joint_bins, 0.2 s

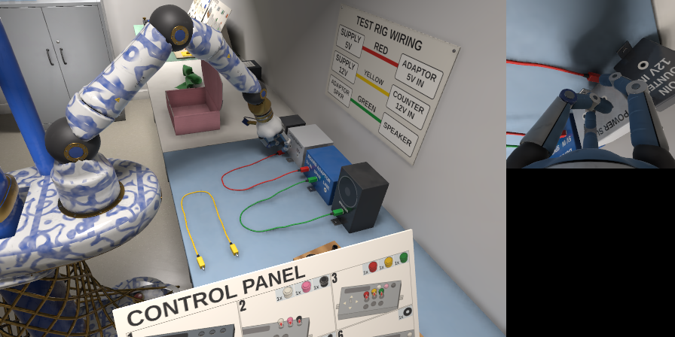R joints -10 43 7 94 -20 19 21, 647 156 35, 41 8 -91, 89 18 42, 30, tips 0 24 114, 20 12 146, -19 11 147. Torso joints 534. Base. Camera 230 -736 669, 28 75 -60, 95 -32 4

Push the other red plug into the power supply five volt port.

131 133 132 125 127 129 120 55 128 128 128 128 128 128 128 128 128 128 128 128 128
